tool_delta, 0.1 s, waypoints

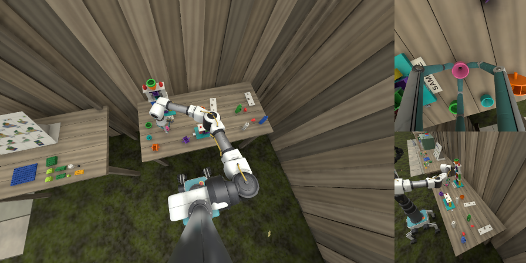R -262 1037 423, 0 100 0, -64 0 -77, 39, tips 0 -26 199, 23 13 199, -22 13 199. Base. Camera 1082, 0 93 36, 100 0 0

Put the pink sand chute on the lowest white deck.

R500501482499500501485t500514496i478488492m521488492 B500500500
